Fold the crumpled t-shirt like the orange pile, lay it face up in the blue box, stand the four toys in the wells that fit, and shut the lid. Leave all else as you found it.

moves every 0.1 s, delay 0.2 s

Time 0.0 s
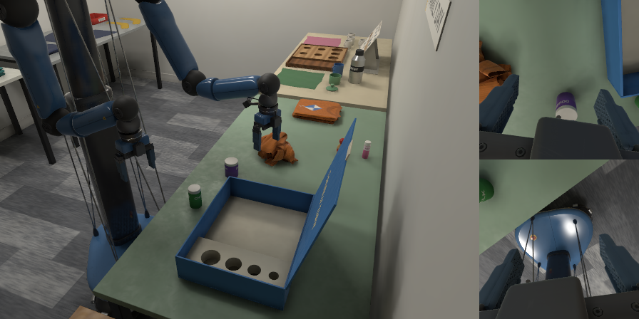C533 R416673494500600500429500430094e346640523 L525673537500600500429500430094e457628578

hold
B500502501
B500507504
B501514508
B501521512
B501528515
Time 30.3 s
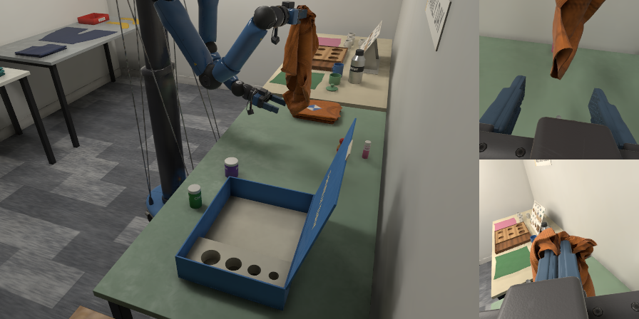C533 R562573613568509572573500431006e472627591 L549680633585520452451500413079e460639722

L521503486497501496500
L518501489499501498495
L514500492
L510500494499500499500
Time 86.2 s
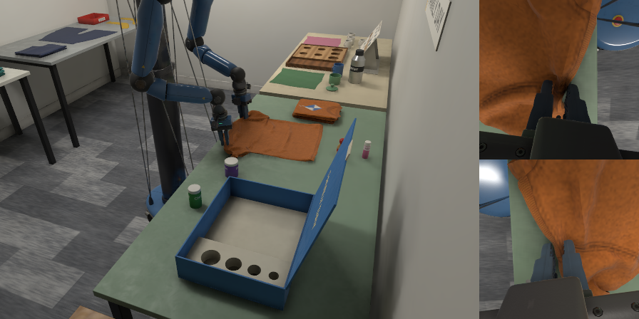C533 R483717612513599495599487494021e400635605 L506717680513599495424514563025e441633733

R500496500500500500505 L500496500500500500505
R500487500 L500487501
R500478499500500500505 L501478501500500500506
R499471498 L501471502
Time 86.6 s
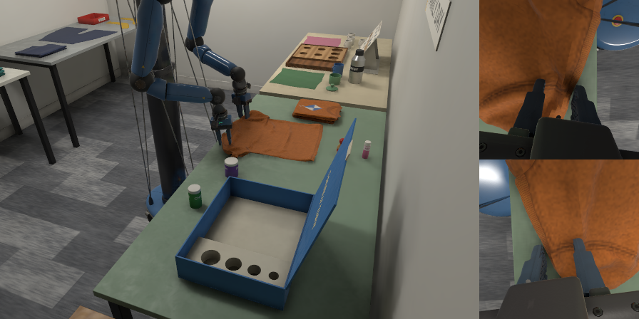C533 R483716612513599495599487495035e400635605 L506716680513599495424513563035e441633733

R499470498500503500500 L501470502500498501500
R499476497501509501500 L501476503500491502500
R499481494502513502503 L503481505500486502500
R500482492502515502500 L506482507501485503500
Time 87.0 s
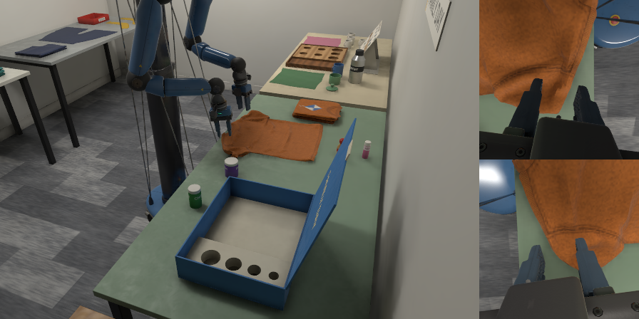C533 R483704611513599495599487491040e397634605 L506704681512599495422513561041e439632734

R500483491502515502500 L508483508501485503504
R500484488502515502500 L510484509500485503500
R500484486502516502503 L512484511500484502505
R501485484502516502500 L514485512500484502500
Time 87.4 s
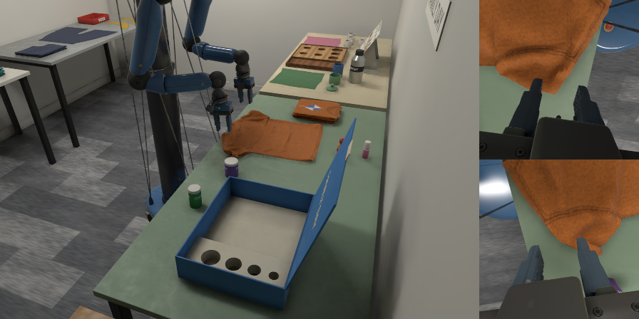C533 R483696608509600496594490468043e397634607 L509696684509600498409509541041e438632731

R501486482501515502500 L516487514500485503500
R501488480501515502500 L518487515500485503500
R502490478502515502503 L519489516500485503503
R502491477502515502500 L521491517500485502500
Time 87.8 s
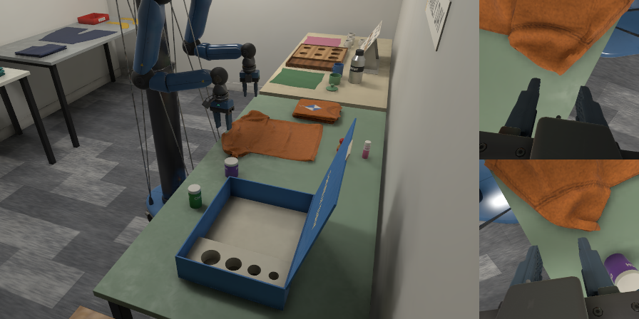C533 R483690601506600497586494449046e400635612 L515690689506600499402506520046e439634723

R502493476501515502500 L523493518501485502500
R502495474501515502500 L524495520501485503500
R502497477502513502500 L521497518500487502500
R501499488501507501500 L511499509500493501500
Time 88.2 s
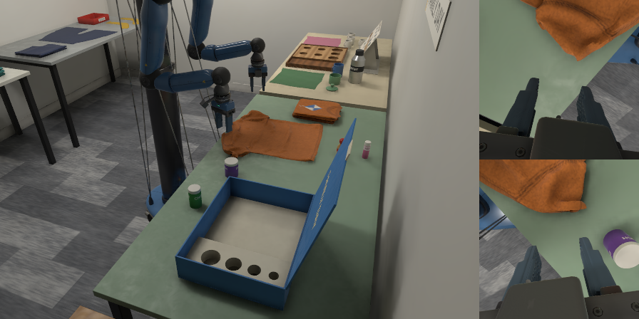C533 R484686590502600499569498428049e407637616 L525686698502600500400502494049e445637715

R500500497
hold
hold
hold
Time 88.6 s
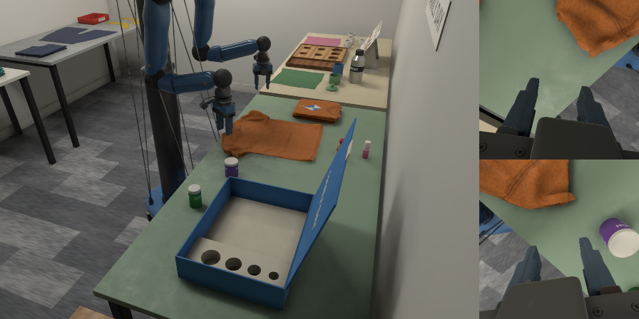C533 R484685585500600500562500422049e411638617 L530685701500600500401500485049e451639712

R502503500500507500500 L500504500498502500500
R504506500500515500500 L500507500495504500500
R504507500500517500500 L500508501494505501500
R504507500500516500497 L500508501494505501500
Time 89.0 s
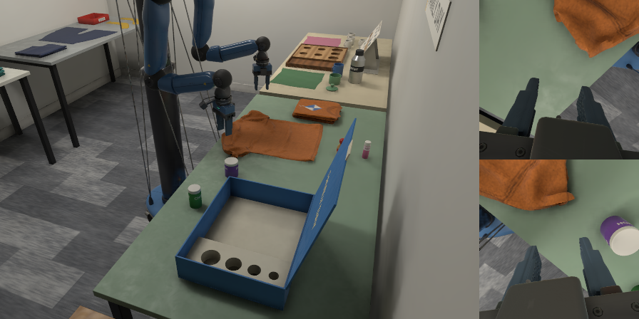C533 R484686585500600500556500417049e411638617 L529687701500600498401499487049e451639712

R504507500500516500497 L500508501494504500500
R504506500500517500500 L499508501494504500500
R503506501500517500500 L499508500494505500500
R504507501500517500500 L500508500494505501500
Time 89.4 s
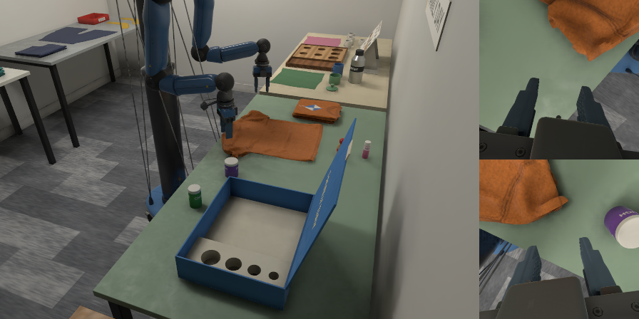C533 R486690585500600500533500406049e413638616 L529690702498599488400498494049e451639710

R504507500500517500500 L500508501494505501500
R504507500500516500500 L500508501494505500500
R504507500500516500500 L499508500494504500500
R503507500500517500497 L499508501494504501500
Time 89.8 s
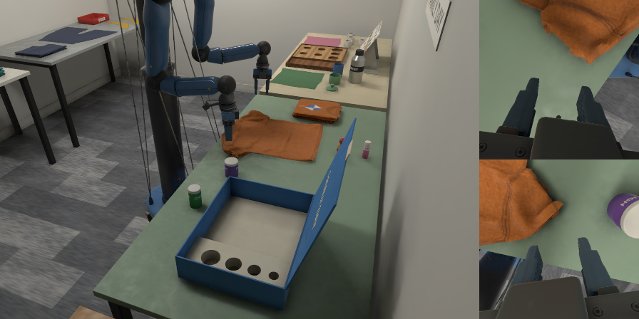C533 R488693585500600500507500400046e414639615 L529694702496598479400497502049e452639708

R503506500500517500500 L499508501494505501500
R504507500500516500500 L499508501494505500500
R504507500500516500500 L500508501494505500500
R504507500500517500497 L500507501494504501500
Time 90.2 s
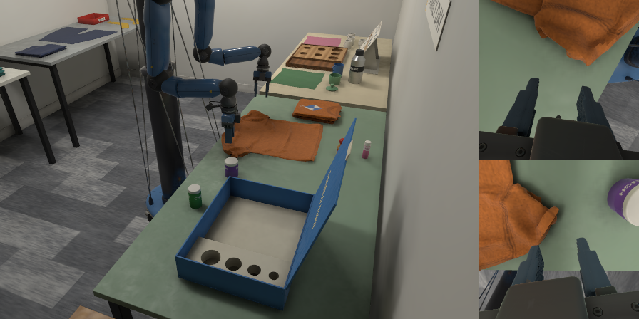C533 R490696585500600500481500402043e415639614 L529698702493595470401496510049e453639707

R504507500500517500500 L499507500494504501500
R504506500500516500500 L499508501494505501500
R504506501500516500500 L499508501494505500500
R504507501500517499500 L499507501494504500500
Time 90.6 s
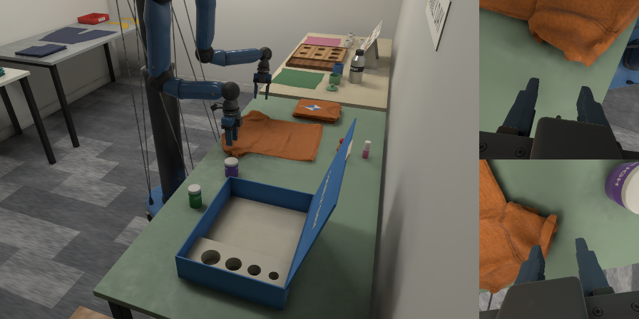C533 R491699585500600500457500410040e417639614 L528701702490592462402497517049e456639707

R503507500500517499500 L499507501494504501500
R503507500500516500497 L499508501494505501500
R504507500500516500500 L499508501494505500500
R504507500500517500496 L499507501495505500500
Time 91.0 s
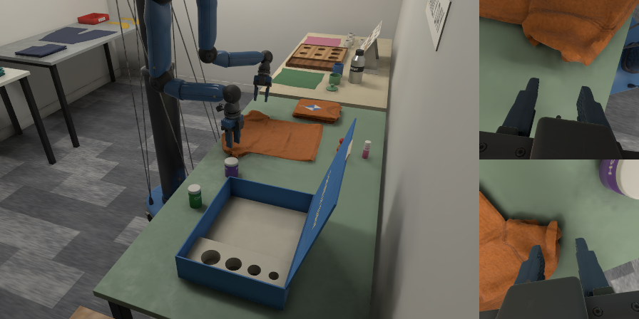C533 R493702585500600500437500422040e418639613 L528704703487588455403498523049e460640707

R504506500501517500500 L499507501495505501500
R503506500500515500500 L499507501495504501500
R502504500500509500500 L499504501496502501500
L500501500499501500500
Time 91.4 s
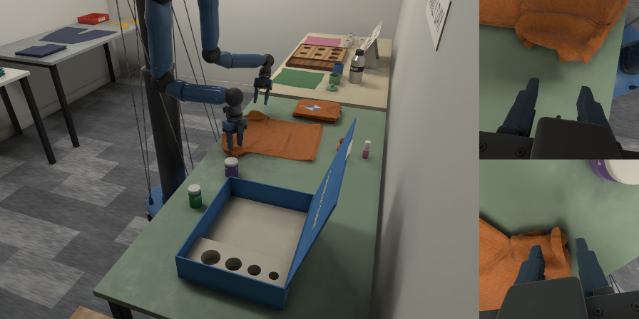C533 R495705585500600500418500443040e420640612 L528708703482583448405499532049e465640708

L500500500
L499500500500500500500
hold
hold
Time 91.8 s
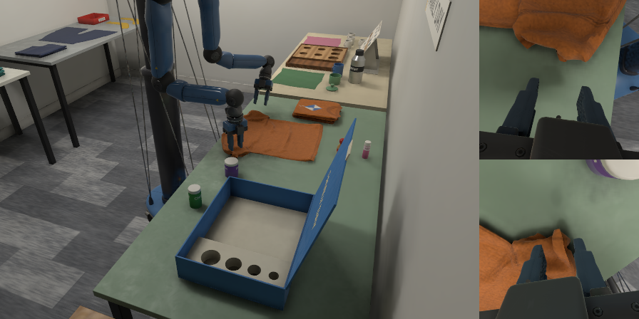C533 R495706585500600500415500448036e420640612 L528709703481582446406500533049e466640709

R500511498
R501521497500500500497
R501522497
R500518498
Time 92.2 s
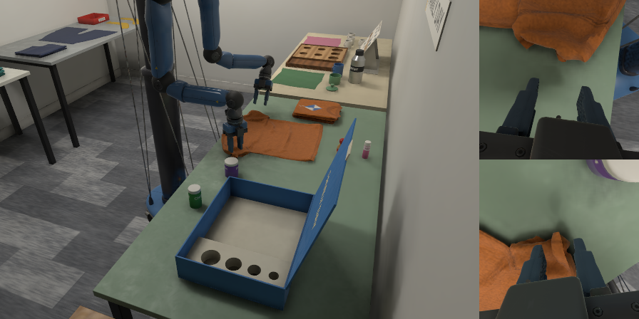C533 R495710585500600500415500447036e421640612 L528709703481582446406500533049e466640709

R500515499
R500512500
R500508500
R500505500
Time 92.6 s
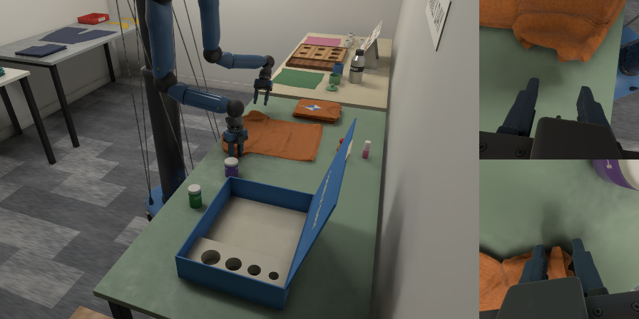C533 R495718584500600500415500447033e423640611 L528709703481582446406500533049e466640709

R500503500
hold
hold
R500501500500500500490
hold
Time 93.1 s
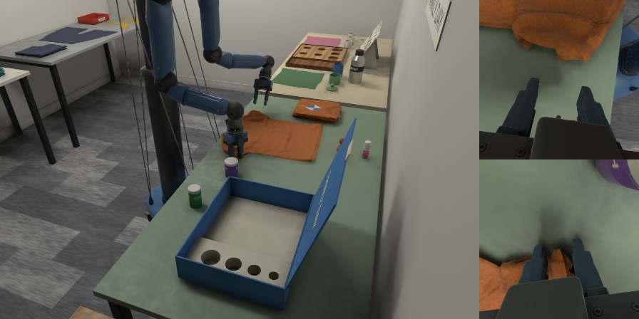C533 R496719584500600501415500447033e423640611 L527709703481582446406500533049e466640709

hold
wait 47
R499501499499500500490
hold
hold
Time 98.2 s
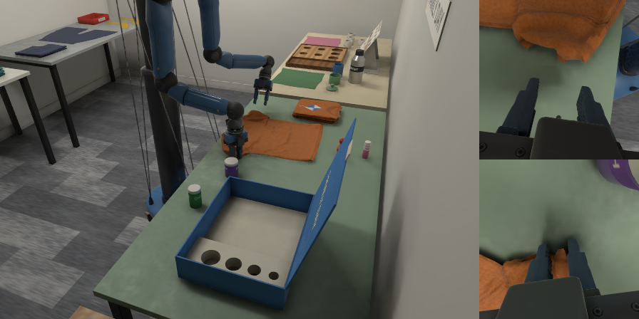C533 R496719584500600501415501447023e423640611 L527709703481582446406500533049e466640709

hold
hold
R499501500500500501497
hold
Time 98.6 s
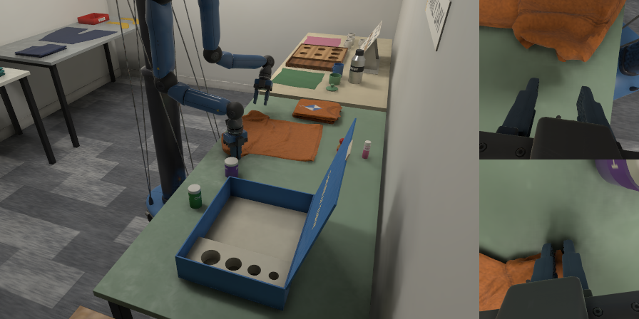C533 R496719584501600500415501447013e423640611 L527709704481582446406500533049e466640709

R500501500500500500500
R499501500500500500495
R499501500500500500495
hold
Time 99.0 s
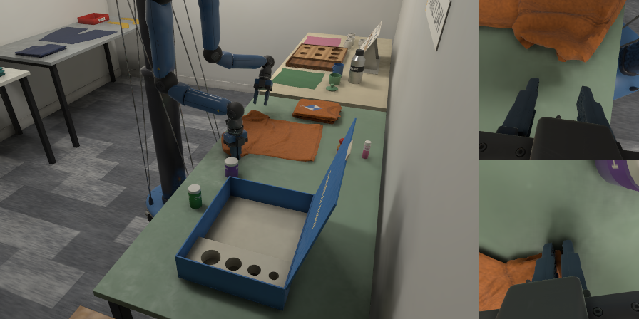C533 R496719584500600500415500447011e423640611 L528709703481582446406500533049e466640709

hold
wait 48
R495490502500496500500
R491480504500492500500
R491476505500491500500
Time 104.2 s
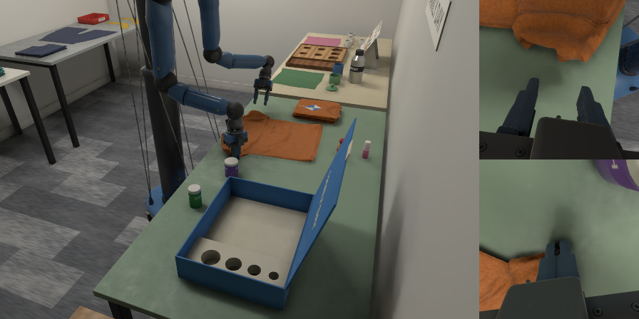C533 R495719584500600500415501447004e423640611 L528709703481582446406500533049e466640709

R492476506499491500500
R492477506500491501500
R494478506500491501500
R497479507500492500500
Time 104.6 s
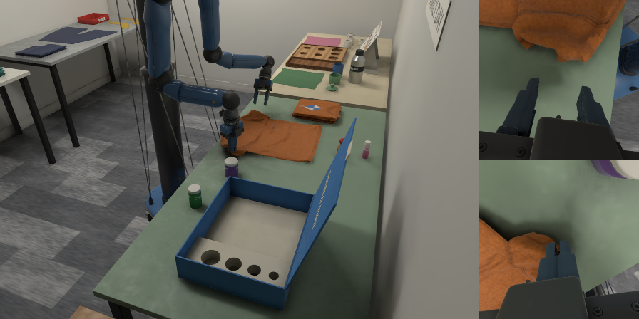C533 R491708586501600500424500436004e417639613 L527709703481582446406500533049e466640709

R499479510500493500500
R500478513500493500500
R501478516500492500500
R502480519500492501500
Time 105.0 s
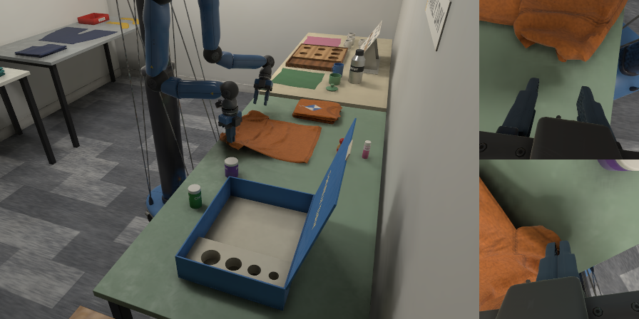C533 R490699590500600500432500427004e414639614 L528709703481582446406500533049e466640709

R504482520501493501500
R505484521501493500500
R505487523500493500500
R505489524500491500500
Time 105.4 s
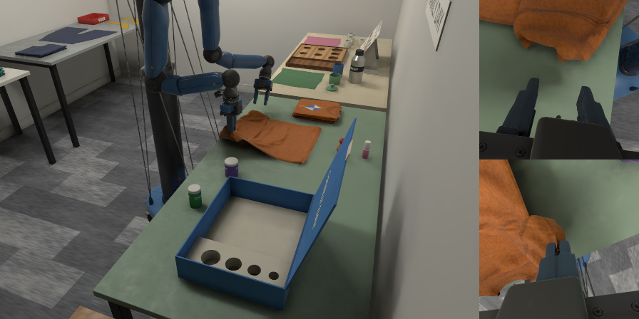C533 R492690599500600500441500419004e413639612 L527709703481582446406500533049e466640709

R506491525501490500500
R507492528501489500500
R508493531500489500500
R509495533500489500500
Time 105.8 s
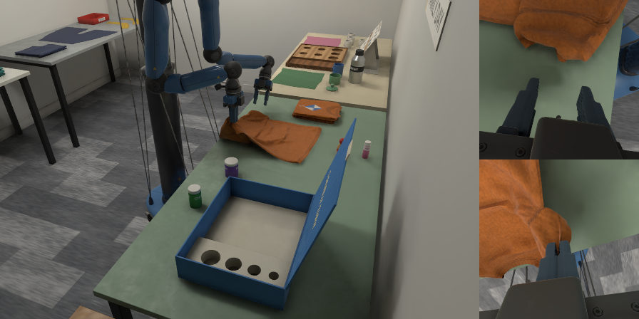C533 R494685610500600500453500412004e415639609 L527709703481582446406500533049e466640709

R508497532501489500500
R505498520501493500500
hold
hold
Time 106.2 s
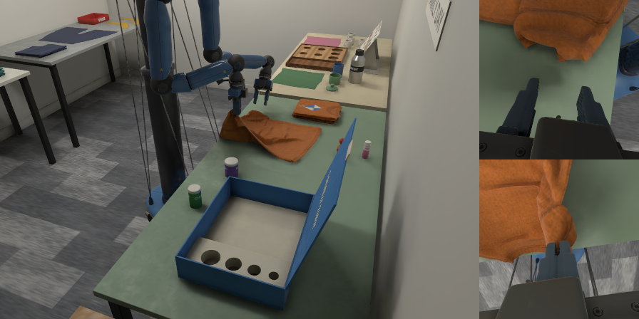C533 R498683623500600500468500405004e420640607 L528709703481582446406500533049e466640709

hold
hold
R500500500
hold
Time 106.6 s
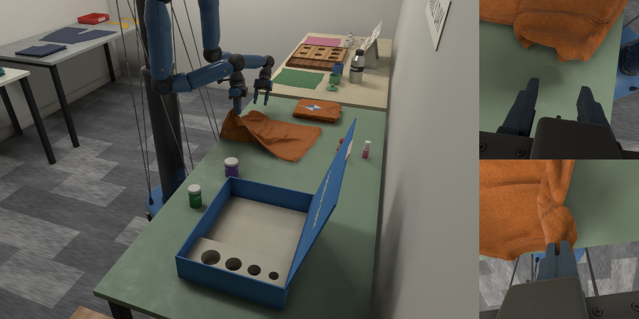C533 R498683624500600500469500405004e421640607 L527709703481582446406500533049e466640709

hold
hold
R500502497504499498500 L507488496503493500500
R501504493508499496500 L513476492506486499500
R502505492510499496500 L515472490508485499500
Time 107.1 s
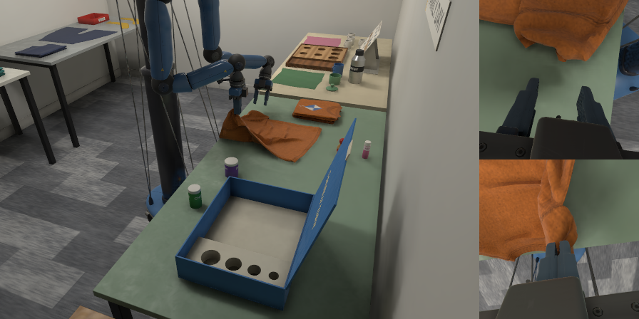C533 R498683624500600500469500405004e421640607 L528709703481582446406500533049e466640709

R501505493510498496500 L515474490508485499500
R501504494510498495500 L515477489507484499500
R502504494510498495500 L516479489506484499500
R502504495509498496500 L516483489506484499500
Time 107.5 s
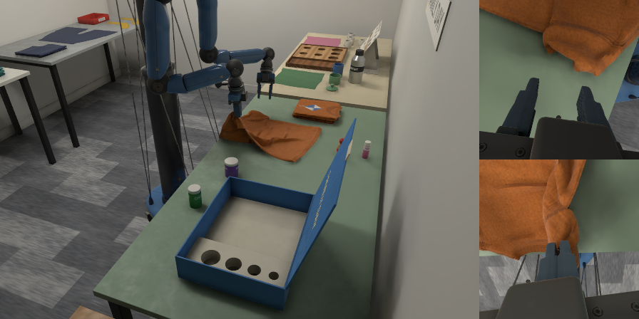C533 R498685621506599514471515405004e416639608 L534698700493588453401499512049e461640708

R501503496509499496500 L516487488507484500500
R501503496507499497500 L516490486505484501500
R501503496505499498500 L516491485503484502500
R501503496504499498500 L516492484503484502500
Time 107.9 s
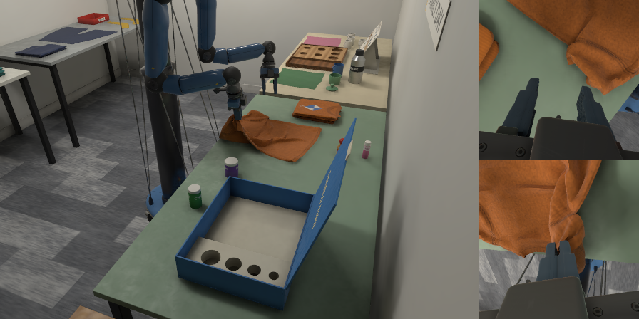C533 R499687619512595529475531408004e413639611 L541690694505593462401500487049e459640709

R501503495504499498500 L515493483503484502500
R501503496504499498500 L515494482502484502500
R500503496504499497500 L516494482502484502500
R500502496504499497500 L515494481502484503500
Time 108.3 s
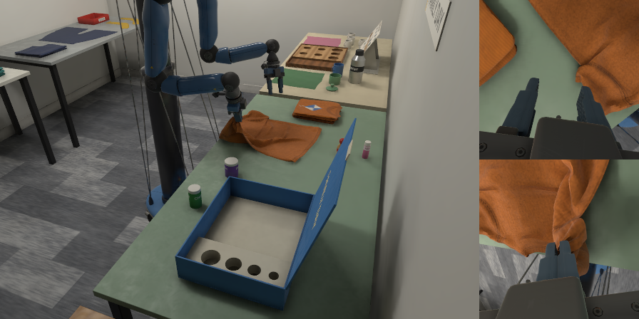C533 R500688617514592536478539411004e413639612 L548687687510595469407498463049e462640710

R501502497504499498500 L515495479503484503500
R501502497504499498500 L515496478503484503500
R501502497504500498500 L515495478502484502500
R501502497504500498500 L515496477502484502500
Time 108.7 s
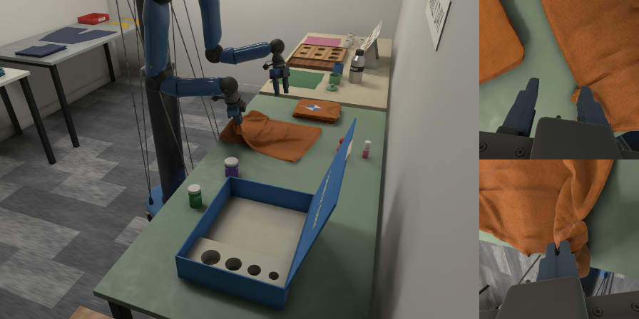C533 R500690615517589542481545413004e413639614 L555685678514596476419497441049e470640709

R500502498504499498500 L515496475503484502497
R500502498504499498500 L515496475503484502500
R501501498504499498500 L516497474502484502500
R501501498505499498500 L516498472502484503500
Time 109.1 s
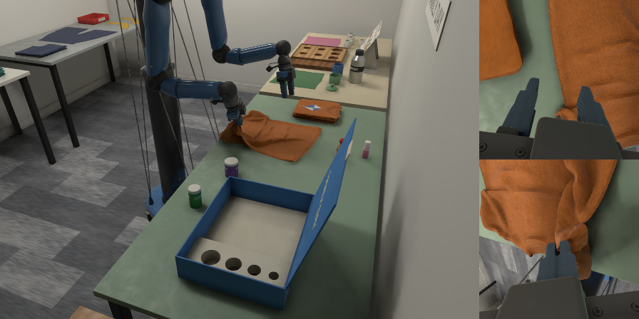C533 R500691614520585548483551416004e414639615 L562683668515598484437497423049e479639705

R500501499505499498500 L516498472503484503500
R500501500504499498500 L515498471503484502500
R501500500504499498500 L514499472502485502500
L508499483501491501500
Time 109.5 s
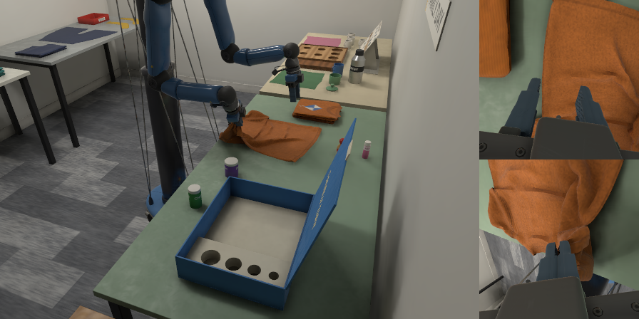C533 R500691613521581554486558420004e416639615 L569682656514599492458499409046e491636697

L502499495500497500500
R499500501
hold
hold
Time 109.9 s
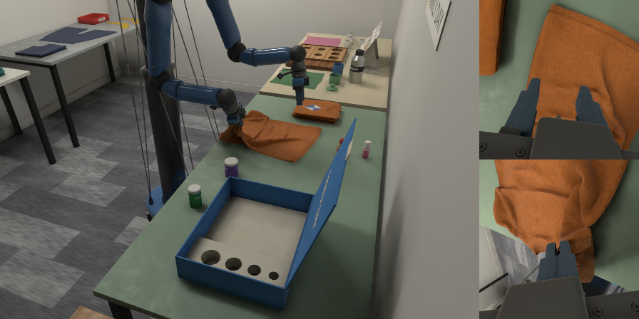C533 R501691613522579558488561422004e416639615 L573682648513599497472500404046e497633691

hold
hold
R501500501 B500500498
R502500503500499500500 B500500496
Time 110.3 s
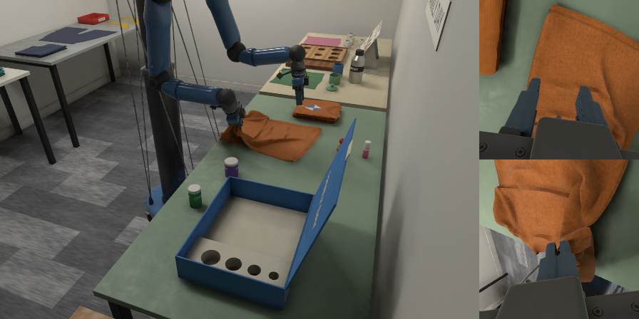C533 R500691613522579557488561421004e416639615 L573682648513599496472500404046e497633692

R502500504500498500500 B500500494
R502499504 B500500493
R503499505500498500500 B500500491
R504500506500497500500 B500500489
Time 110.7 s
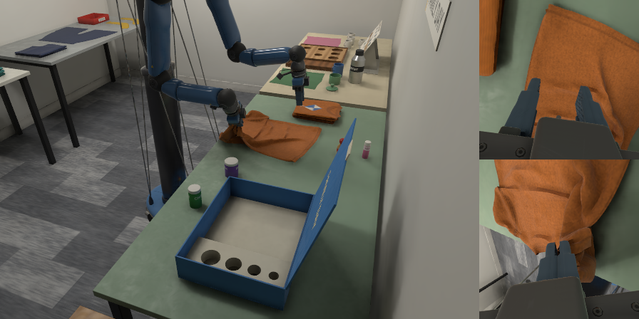C533 R501692613522579557488561421004e416639615 L573682647513599496471500404046e497633691

R504500507500497500500 B501500487
R505500507500497499500 B501499485
R506500508500497499500 B500499484
R506499509501497500500 B500500483
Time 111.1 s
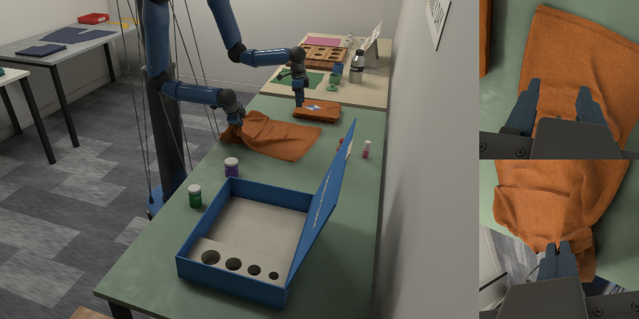C533 R501692614522579557488560421004e416639614 L572682642513599496467500405046e498634689

R506499510501496500500 B500500481
R507500511500496500500 B501499480
R508500511500496500500 B501499479
R508499511500496500500 B500500479
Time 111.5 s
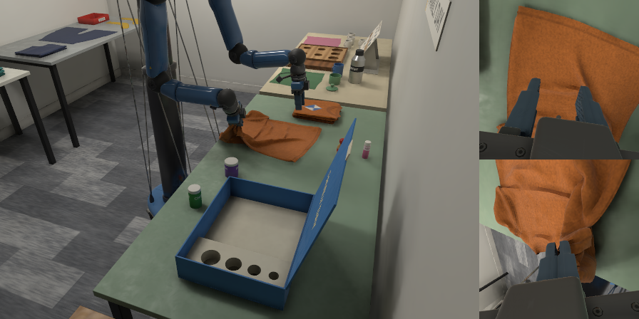C533 R501691614522578558489561422004e415640613 L570682634513599495462500407046e499633685

R507500512500496500500 B500500478
R507500513500495500500 B501500477
R508499513500495500500 B501499476
R508499512500495500500 B500499477
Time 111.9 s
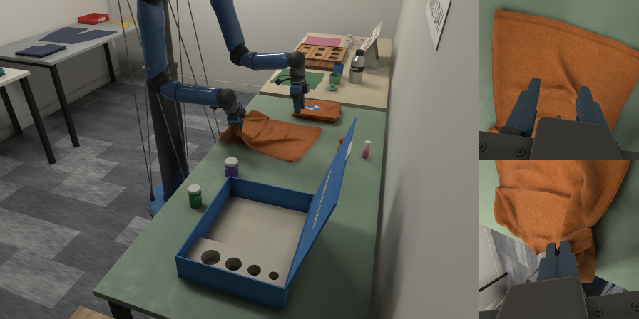C533 R501692614522579558488561422004e414640612 L568682624513599494456500410046e501634680

R508500512500495500500 B500499477
R508499512500495500500 B500500477
R508499512500496500500 B501500477
R508500512500496500500 B501500477
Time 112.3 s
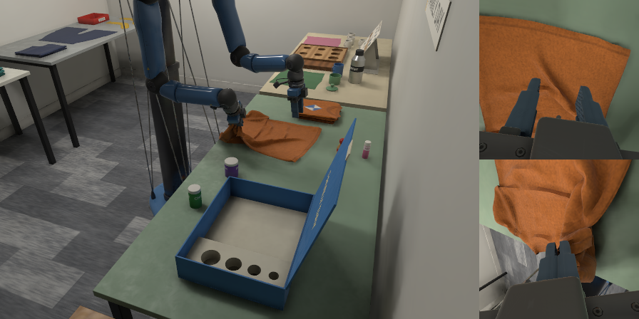C533 R501692614522579557489561421004e414640610 L565682614512599493450500413046e501633674

R508500512501495499500 B501499478
R507500511501496500500 B500499479
R506499511500496500500 B500499480
R506499510500496500500 B500500480
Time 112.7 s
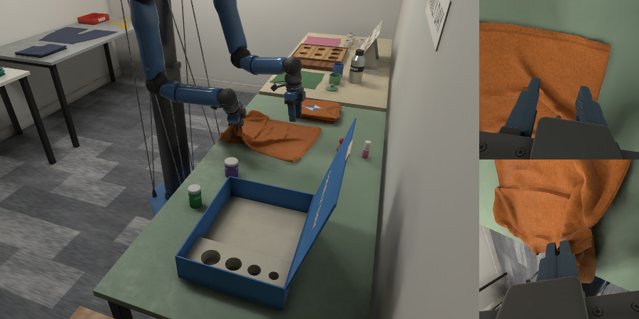C533 R501692614522579558489561421004e414640610 L561682604512599492444500417046e502633669

R506500510500496500500 B500500481
R506500510500497500500 B500500483
R506499508500497500500 B501500485
R505499507500497500500 B501500486
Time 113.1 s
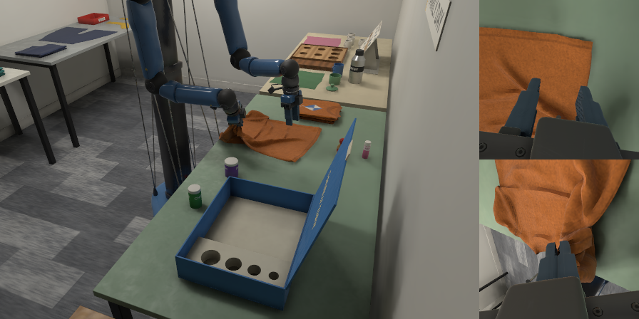C533 R501692614522579558488561422004e414640609 L557682596511599492439500421046e502633664

R504500506500497500500 B500499488
R503500505 B500499489
R502499505500499499500 B500500491
R502499504500498499500 B500500493
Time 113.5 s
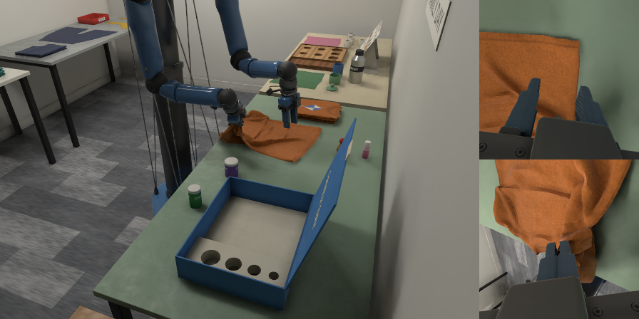C533 R501692614522579558488561421004e414640609 L554682590511599491435500424046e502633661

R502500503 B500500495
R502500502
hold
hold
